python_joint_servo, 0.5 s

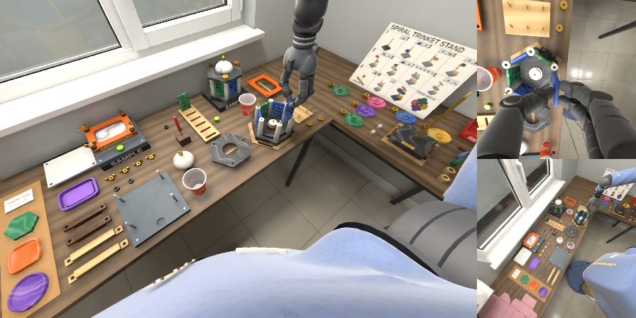R joints 131 47 -128 122 -75 22 -49, 623 -314 222, -8 -5 -100, -89 -44 9, 3, tips 0 -13 176, 15 12 178, -15 12 178. Torso joints 604. Base. Camera 125 -20 648, 55 -10 -83, -19 -98 0
arm.servo_j([2.281, 0.818, -2.232, 2.125, -1.313, 0.386, -0.852])
arm.gripper.move(0.003)
arm.move_thumb(0.000, -0.013, 0.176)
arm.move_index(0.015, 0.012, 0.178)
arm.move_middle(-0.015, 0.012, 0.178)
torso.move(0.604)
base.move(0.000, 0.000, 0.000)

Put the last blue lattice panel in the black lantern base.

arm.servo_j([2.197, 0.815, -2.266, 2.131, -1.249, 0.291, -0.833])
arm.gripper.move(0.000)
arm.move_thumb(0.000, 0.001, 0.170)
arm.move_index(0.015, 0.002, 0.173)
arm.move_middle(-0.015, 0.002, 0.173)
